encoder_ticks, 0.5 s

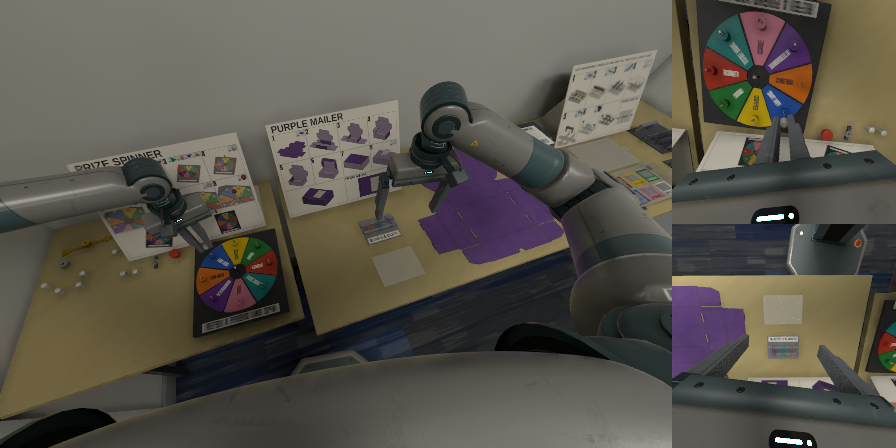R joints 53 46 -49 130 -103 115 -107, 462 -242 1019, 0 0 -100, 0 100 0, 128. L joints 79 53 -103 113 75 -73 86, 526 295 892, 0 0 -100, -39 92 0, 14. Torso joints 804. Base. Camera 125 -11 1517, 55 -9 -83, -17 -99 0
2650,2567,1486,3530,880,3353,827,128,2952,2651,873,3329,2901,1220,3024,14,804,0,0,2048

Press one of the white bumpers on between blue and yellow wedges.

2650,2567,1486,3529,880,3353,827,128,2930,2646,868,3320,2881,1236,3022,0,804,0,0,2048
